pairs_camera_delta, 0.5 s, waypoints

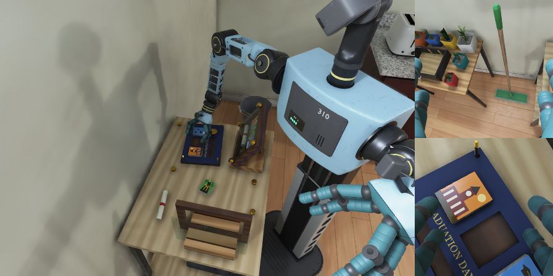R -56 -13 1387, -39 88 27, -79 -47 40, 83, tips 19 -50 131, 19 50 131, -19 50 131, -19 -50 131. L 172 143 385, -79 52 33, -1 -55 84, 112, tips 19 66 131, 19 -66 131, -19 -66 131, -19 66 131. Base. Camera 1089, -2 -68 -73

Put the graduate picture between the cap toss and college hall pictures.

R: position x=-3 y=+86 z=-91 rotation rx=-8.8 ry=+27.2 rz=+31.9 grip=+1 thumb thumb_x=+0 thumb_y=+0 thumb_z=+0 index index_x=+0 index_y=+0 index_z=+0 middle middle_x=+0 middle_y=+1 middle_z=+1 ring ring_x=+0 ring_y=-1 ring_z=+0 | L: position x=+0 y=+0 z=+0 rotation rx=+0.0 ry=+0.0 rz=+0.0 | base forward=+0 left=+0 turn_left=+0.0
